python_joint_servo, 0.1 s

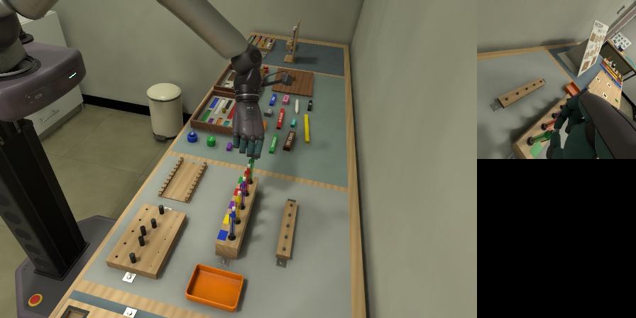R joints -14 61 5 70 129 -58 -62, 660 67 147, 0 0 -100, 35 -94 0, 0, tips 17 34 106, 19 54 107, 6 43 69, -10 41 61, -21 40 55. Torso joints 824. Base. Camera 752 -544 649, -16 75 -64, 97 25 5
arm.servo_j([-0.248, 1.069, 0.084, 1.229, 2.255, -1.009, -1.085])
arm.gripper.move(0.000)
arm.move_thumb(0.017, 0.034, 0.106)
arm.move_index(0.019, 0.054, 0.107)
arm.move_middle(0.006, 0.043, 0.069)
arm.move_ring(-0.010, 0.041, 0.061)
arm.move_little(-0.021, 0.040, 0.055)
torso.move(0.824)
base.move(0.000, 0.000, 0.000)

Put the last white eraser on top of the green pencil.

arm.servo_j([-0.248, 1.083, 0.082, 1.226, 2.249, -0.999, -1.075])
arm.move_thumb(0.018, 0.036, 0.106)
arm.move_index(0.019, 0.053, 0.107)
